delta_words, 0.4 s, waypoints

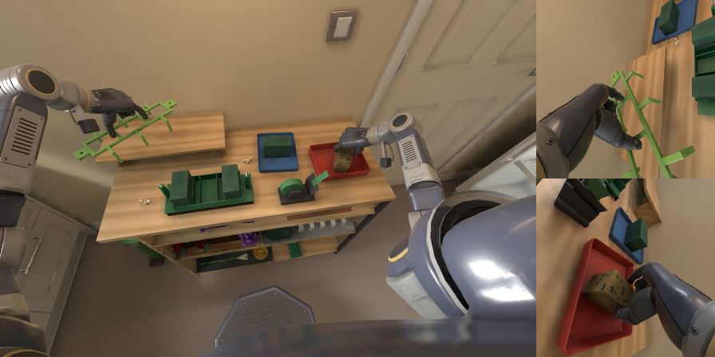R 295 624 541, 8 94 33, -97 0 24, 29, tips 15 17 124, 15 77 125, 6 45 62, -10 42 56, -22 42 51. L -408 435 481, -24 95 20, -65 0 -76, 60, tips 15 3 125, 15 -98 125, 7 -45 63, -10 -43 56, -22 -42 51. Base. Head -16 56. Camera 694, 0 83 56, 100 0 0

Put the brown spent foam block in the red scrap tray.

R up 6 near 1 open 5t500496500i500504500m500500500r500499500l501499500 L right 0 tipaway 0 close 15t501481502i501519502m500501500r500500500l501501500 B500500500
